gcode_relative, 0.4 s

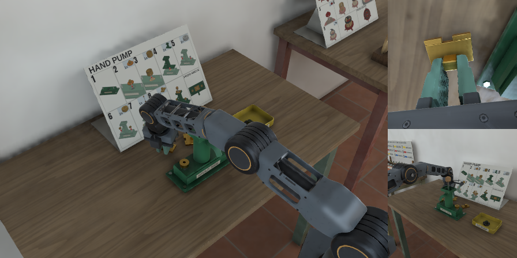R 681 -193 58, 2 -18 -98, -99 -11 0, 15. Camera 161 577 1009, 34 -64 -69, -88 -47 0

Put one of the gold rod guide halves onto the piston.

G91 G1 X-18.3 Y6.3 Z96.9 A-2.2 B1.7 C-12.0 S0.3
